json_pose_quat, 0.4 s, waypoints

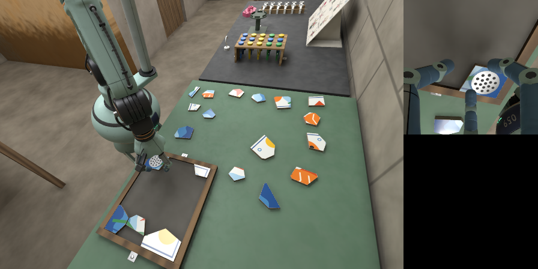R 313 -159 56, -2 -7 -100, -100 -3 2, 52, tips 0 -34 147, 30 17 147, -29 17 147. Base. Camera 696 -305 596, -46 46 -76, 80 58 -14
{"arm": {"position": [0.313, -0.159, 0.056], "rotation": [0.031, 0.718, -0.695, 0.018], "gripper": 0.052, "thumb": [0.000, -0.034, 0.147], "index": [0.030, 0.017, 0.147], "middle": [-0.029, 0.017, 0.147]}, "base": [0.000, 0.000, 0.000]}

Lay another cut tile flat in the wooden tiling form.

{"arm": {"position": [0.306, 0.004, 0.056], "rotation": [0.015, 0.854, -0.519, 0.003], "gripper": 0.053, "middle": [-0.030, 0.017, 0.147]}}
